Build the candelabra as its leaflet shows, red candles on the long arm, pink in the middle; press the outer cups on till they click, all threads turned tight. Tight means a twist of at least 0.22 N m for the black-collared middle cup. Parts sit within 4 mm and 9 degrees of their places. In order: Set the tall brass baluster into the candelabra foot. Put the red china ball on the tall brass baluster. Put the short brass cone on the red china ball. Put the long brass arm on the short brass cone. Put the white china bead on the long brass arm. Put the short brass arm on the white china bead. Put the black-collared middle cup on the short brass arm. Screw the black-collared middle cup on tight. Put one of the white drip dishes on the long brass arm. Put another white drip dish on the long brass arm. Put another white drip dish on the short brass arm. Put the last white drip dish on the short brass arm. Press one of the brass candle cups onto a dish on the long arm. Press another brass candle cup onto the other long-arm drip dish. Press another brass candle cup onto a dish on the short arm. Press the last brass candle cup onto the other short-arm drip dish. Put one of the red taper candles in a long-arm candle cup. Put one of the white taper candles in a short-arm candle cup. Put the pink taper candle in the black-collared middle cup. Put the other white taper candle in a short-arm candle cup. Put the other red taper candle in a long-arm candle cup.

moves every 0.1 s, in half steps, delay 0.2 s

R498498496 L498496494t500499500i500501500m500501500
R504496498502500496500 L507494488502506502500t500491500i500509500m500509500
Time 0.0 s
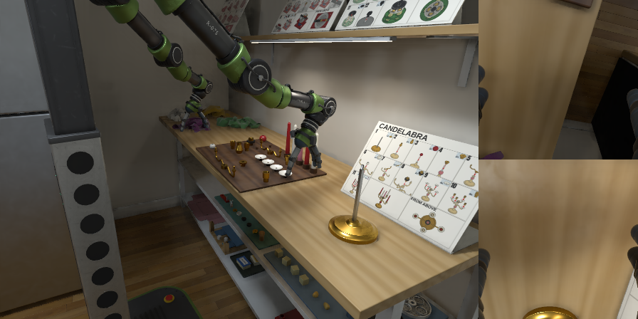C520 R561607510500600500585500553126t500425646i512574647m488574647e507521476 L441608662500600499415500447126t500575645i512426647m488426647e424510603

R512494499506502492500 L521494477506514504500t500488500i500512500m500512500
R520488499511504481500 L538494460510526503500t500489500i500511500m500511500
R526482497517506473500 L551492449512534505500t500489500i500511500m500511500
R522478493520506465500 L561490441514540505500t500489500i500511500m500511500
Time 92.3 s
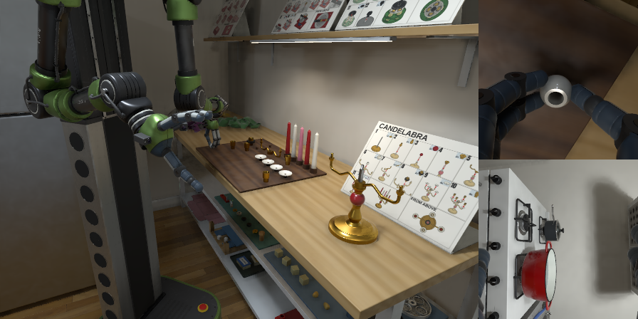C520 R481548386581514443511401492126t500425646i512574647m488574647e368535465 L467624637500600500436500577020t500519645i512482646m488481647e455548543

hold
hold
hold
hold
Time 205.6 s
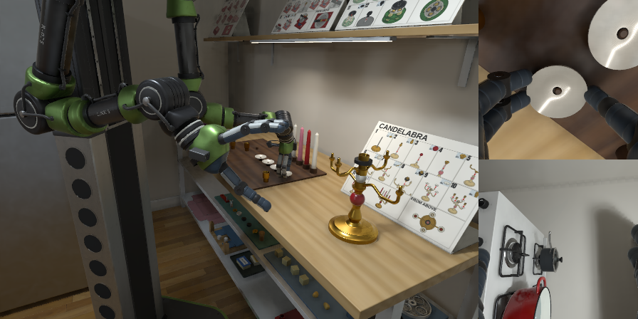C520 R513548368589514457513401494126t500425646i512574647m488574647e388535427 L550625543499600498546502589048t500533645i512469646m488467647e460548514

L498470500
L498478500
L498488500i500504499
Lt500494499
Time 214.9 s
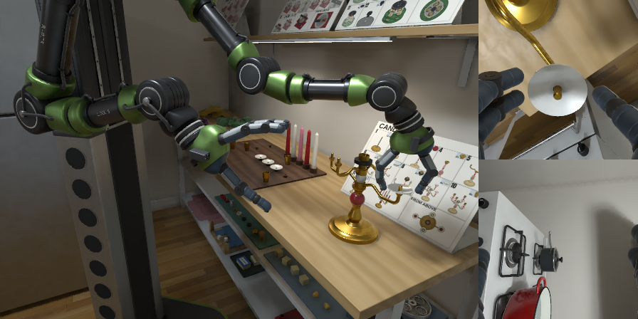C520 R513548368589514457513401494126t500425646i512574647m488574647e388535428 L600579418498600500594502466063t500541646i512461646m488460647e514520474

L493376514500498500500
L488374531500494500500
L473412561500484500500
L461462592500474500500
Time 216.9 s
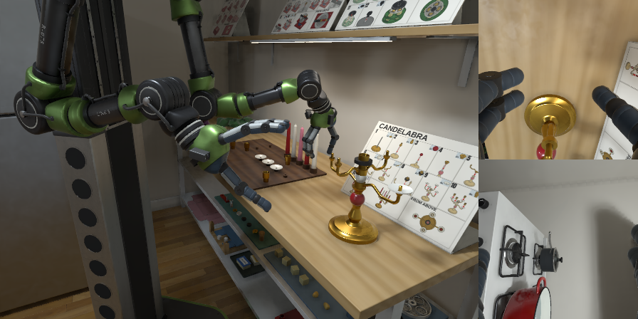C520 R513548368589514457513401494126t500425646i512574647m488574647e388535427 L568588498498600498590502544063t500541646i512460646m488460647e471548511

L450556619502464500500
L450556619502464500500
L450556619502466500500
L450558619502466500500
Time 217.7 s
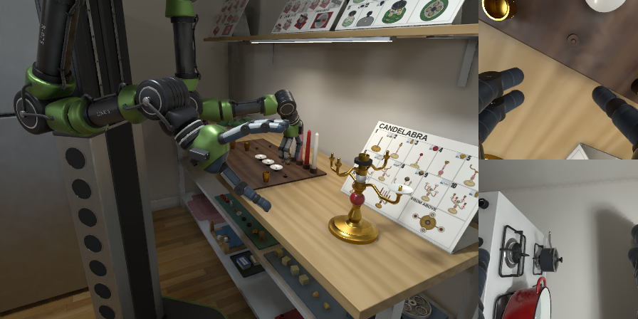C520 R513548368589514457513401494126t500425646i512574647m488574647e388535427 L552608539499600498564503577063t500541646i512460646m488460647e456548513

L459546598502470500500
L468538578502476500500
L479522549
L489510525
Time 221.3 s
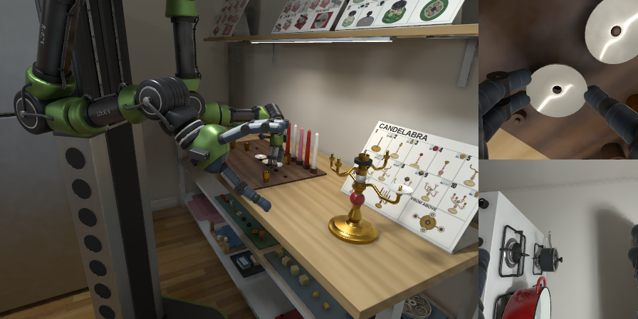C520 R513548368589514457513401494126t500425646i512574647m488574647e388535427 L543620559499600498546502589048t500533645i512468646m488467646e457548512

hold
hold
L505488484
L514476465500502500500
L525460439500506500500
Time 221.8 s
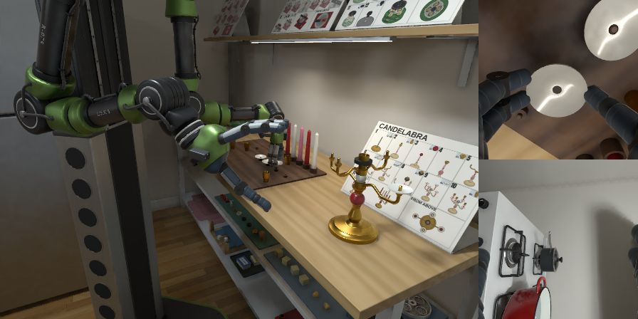C520 R513548368589514457513401494126t500425646i512574647m488574647e388535427 L543620559499600498546502589048t500533645i512468646m488467646e457548512

L534448420498508500500
L539438406498508500500
L543434400498508500500
L543434396498510500500
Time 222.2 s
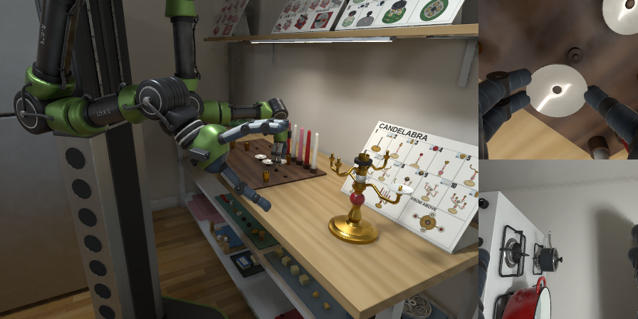C520 R513548368589514457513401494126t500425646i512574647m488574647e388535427 L548613549499600498549502587048t500533645i512468646m488467646e456548513

L545434396498510500500
L543434396498510500500
L545432396498510500500
L545432396498510500500
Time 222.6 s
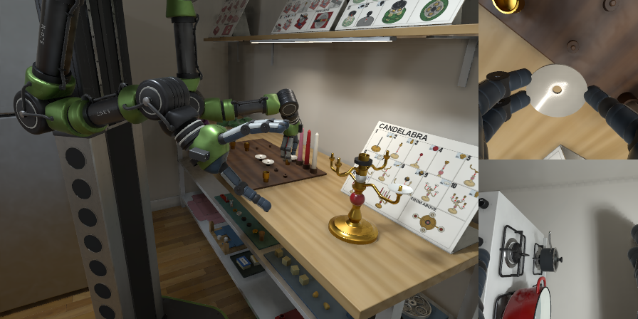C520 R513548368589514457513401494126t500425646i512574647m488574647e388535427 L555602531499600498554502584048t500533645i512468646m488467646e461548514

L545432396498508500500
L543432396498508500500
L543432396498508500500
L543432396498510500500
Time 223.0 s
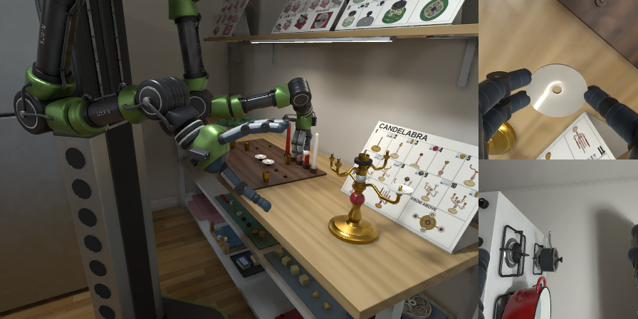C520 R513548368589514457513401494126t500425646i512574647m488574647e388535427 L563590513499600498558502581048t500533645i512468646m488467646e470548512

L543432398498510500500
L543432398498510500500
L543434398498510500500
L543438398498510500500
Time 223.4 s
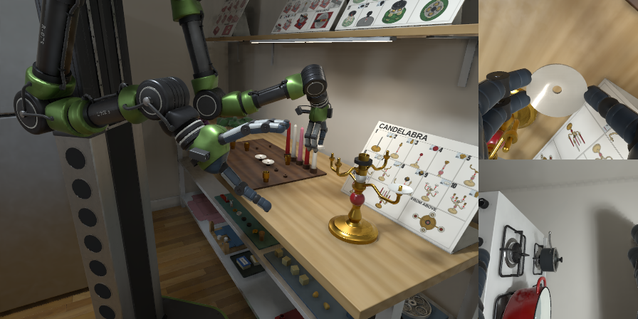C520 R513548368589514457513401494126t500425646i512574647m488574647e388535427 L571579495499600498562502578048t500533645i512468646m488467646e482545506

L539450406498508500500
L528480430498506500500
L516510459
L505520482
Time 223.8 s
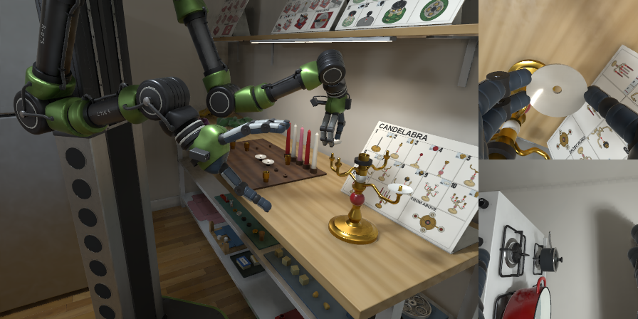C520 R513548368589514457513401494126t500425646i512574647m488574647e388535427 L578569478499600497567503575048t500533645i512468646m488467646e493541499

hold
L498504500
hold
hold
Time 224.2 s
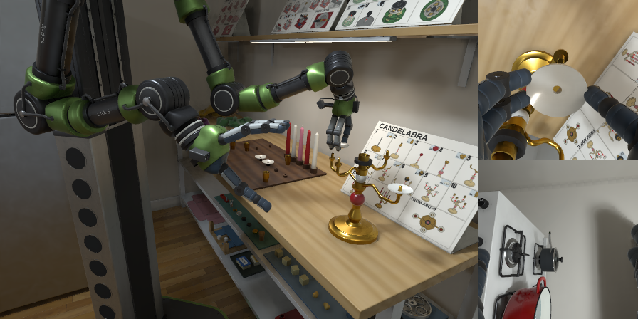C520 R513548368589514457513401494126t500425646i512574647m488574647e388535428 L580572474499600497567503574048t500533645i512468646m488467646e493541498

hold
L496500502
L494502504
L492506508500500498500
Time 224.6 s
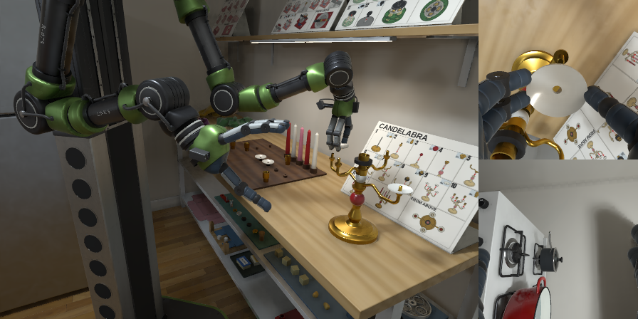C520 R513548368589514457513401494126t500425646i512574647m488574647e388535428 L580572474499600497567503574048t500533645i512468646m488467646e493541498

L490508509
L490508509
L490508509
L490508509
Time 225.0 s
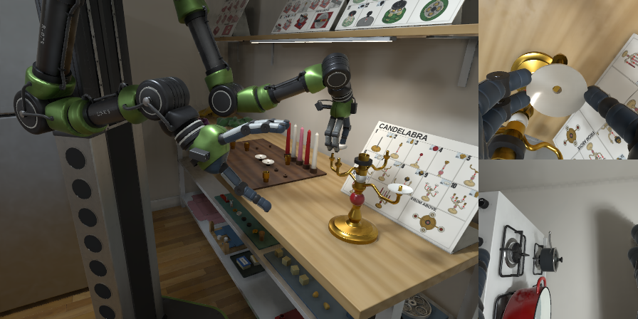C520 R513548368589514457513401494126t500425646i512574647m488574647e388535428 L578573476500600497567503574048t500533645i512468646m488467646e491542499

L490508509500502500500
L490508509
L490508509
L490510509
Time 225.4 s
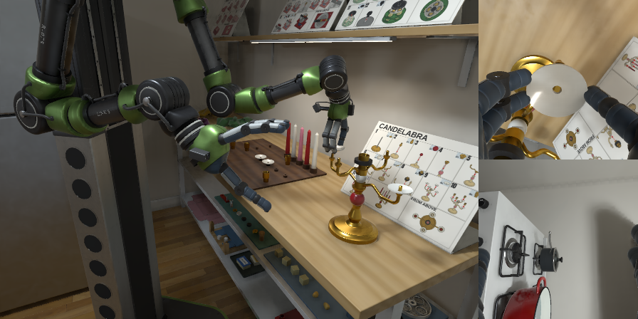C520 R513548368589514457513401494126t500425646i512574647m488574647e388535428 L577575477500600497568503573048t500533645i512468646m488467646e490542500

L492510506
L494512504
L496512502
L498514500
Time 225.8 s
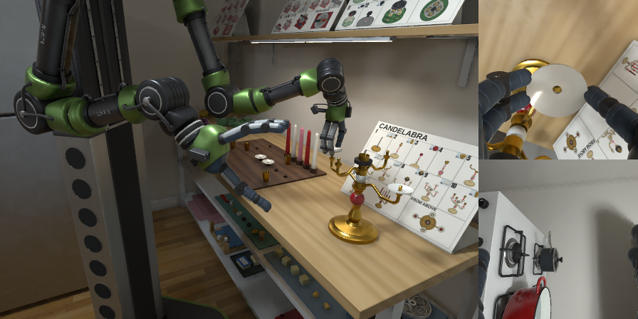C520 R513548368589514457513401494126t500425646i512574647m488574647e388535428 L576577478500600497568503573048t500533645i512468646m488467646e488543501

L498514500
L498514500
L498512500
L498512500
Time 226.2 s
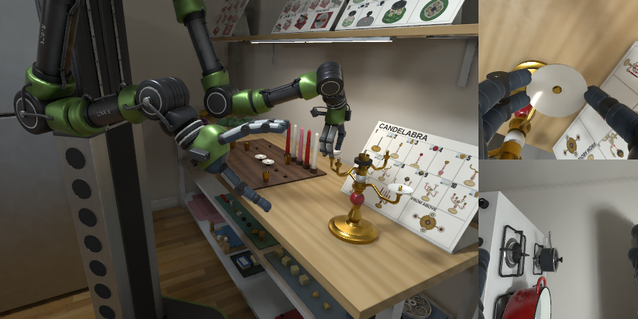C520 R513548368589514457513401494126t500425646i512574647m488574647e388535428 L576580478499600497568503573048t500533645i512468646m488467646e488543501

L498510500
hold
hold
hold
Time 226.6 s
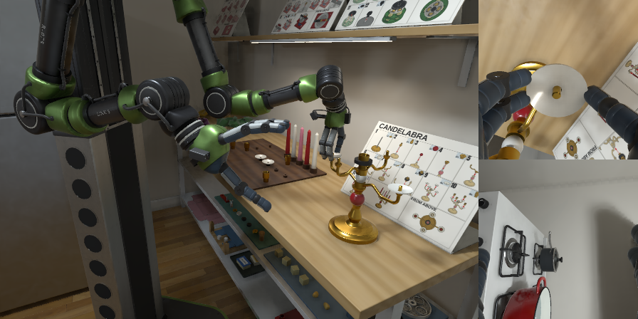C520 R513548368589514457513401494126t500425646i512574647m488574647e388535428 L576581478500600497568503573048t500533645i512468646m488467646e487543501

hold
hold
L496498502
hold
hold
L498498502
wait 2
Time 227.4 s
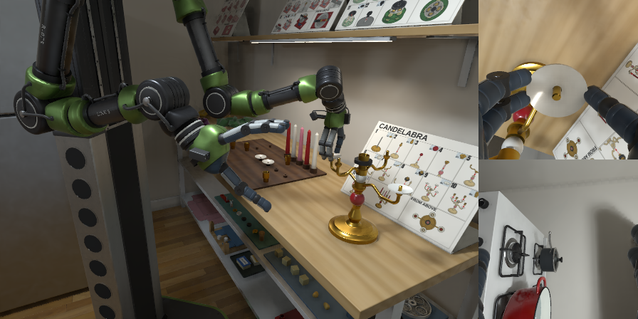C520 R513548368589514457513401494126t500425646i512574647m488574647e388535428 L576581478500600497568503573048t500533645i512468646m488467646e487543502

Lt500495499i500505499m500505499
Lt500499500i500501500m500501500
Lt500501500i500499500m500499500
Lt500502500i500497500m500498500
Lt500503500i500496500m500496500
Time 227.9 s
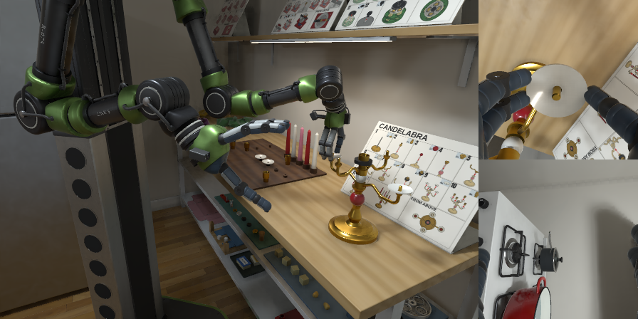C520 R513548368589514457513401494126t500425646i512574647m488574647e388535428 L576581478500600497568503573049t500533645i512467646m488466646e487543502

Lt500506500i500495500m500495500
Lt500506500i500494500m500495500
L498500500
hold
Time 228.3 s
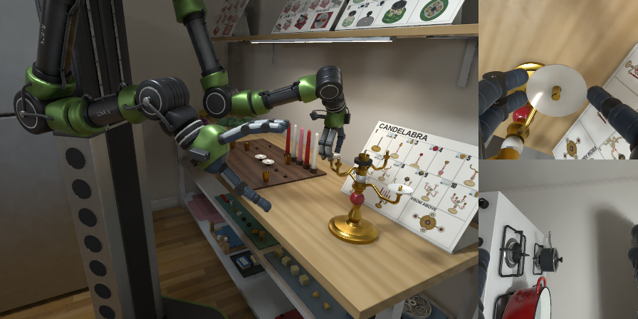C520 R513548368589514457513401494126t500425646i512574647m488574647e388535428 L576581478500600497568503573058t500538645i512463646m488462646e487543502

hold
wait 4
L498492500
L498474500
L496452506
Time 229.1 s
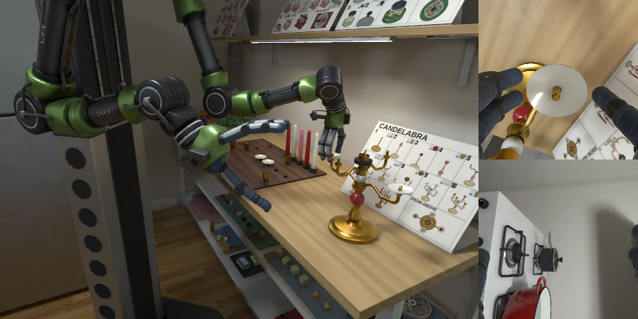C520 R513548368589514457513401494126t500425646i512574647m488574647e388535428 L576582478500600497568503573064t500541645i512460646m488460646e487543502

L489432521
L480434543502498500500
L468472572
L457516596502496500500
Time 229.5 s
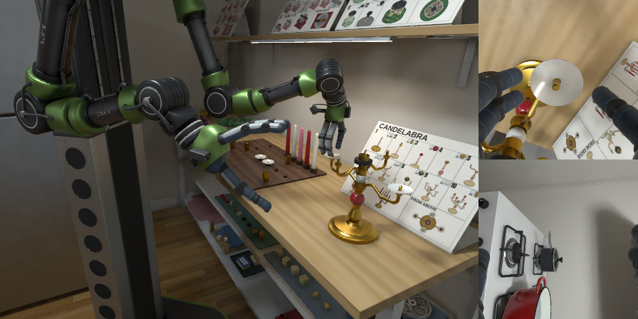C520 R513548368589514457513401494126t500425646i512574647m488574647e388535428 L575573480500600497568503573064t500541645i512460646m488460646e488543502

L452546613500496500500
L450556617500494500500
L450558617
L450558615502496500500
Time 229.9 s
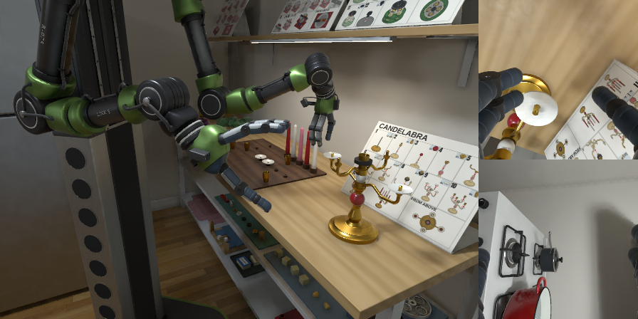C520 R513548368589514457513401494126t500425646i512574647m488574647e388535428 L569576496500600497566502575064t500541645i512460646m488460646e477547509

L450558615502496500500
L450558615502494500500
L450558615
L448558615502494500500
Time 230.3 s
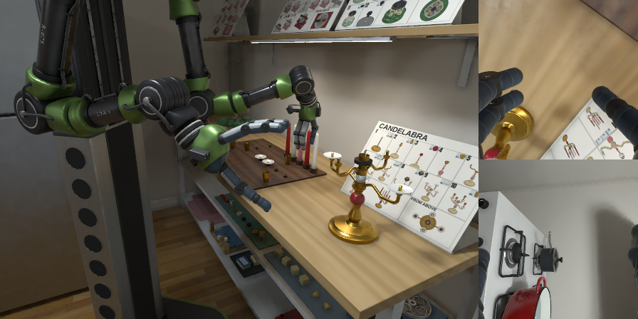C520 R513548368589514457513401494126t500425646i512574647m488574647e388535427 L561586516500600497564503576064t500541645i512460646m488460646e464548513

L448558617
L450558617502496500500
L450558615504496500500
L450558615504494500500
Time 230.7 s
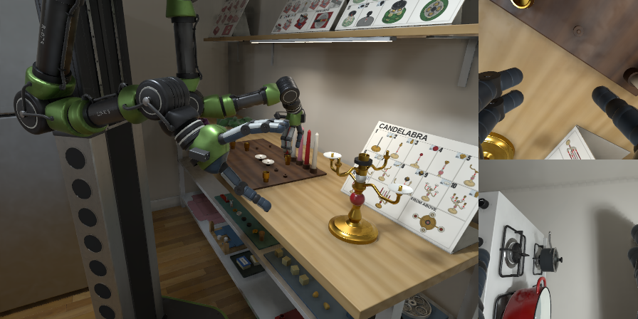C520 R513548368589514457513401494126t500425646i512574647m488574647e388535427 L552596536499600497562503578064t500541645i512460646m488460646e456548513

L450560615
L452558615502494498500
L452558613
L456554606502496500500
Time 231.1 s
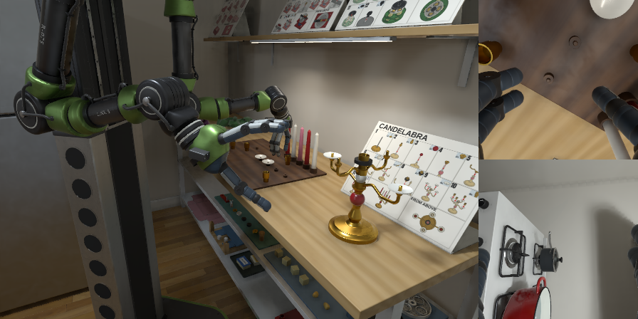C520 R513548368589514457513401494126t500425646i512574647m488574647e388535427 L544606556499600498560502580064t500541645i512460646m488460646e454548511

L463544590504496500500
L473532567
L484518539
hold
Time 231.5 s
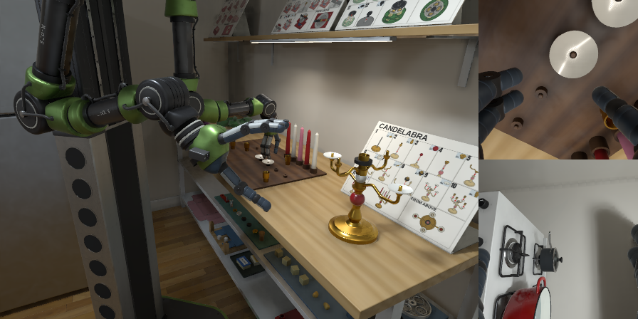C520 R513548368589514457513401494126t500425646i512574647m488574647e388535427 L537615573500600498558502582064t500541645i512460646m488460646e457548511

L496500504
hold
L498498500500500500500
hold
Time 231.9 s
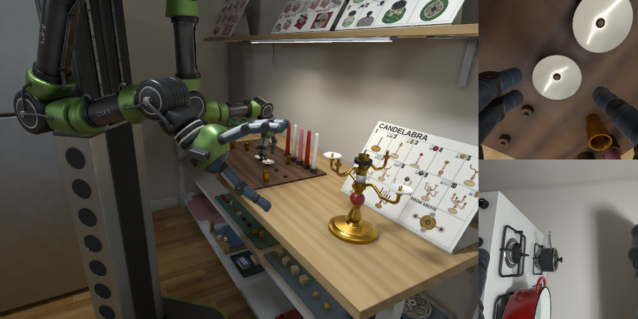C520 R513548368589514457513401494126t500425646i512574647m488574647e388535427 L536617576500600499558501582064t500541645i512460646m488460646e457548511

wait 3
L500500498
hold
L500500498
hold
L500498498
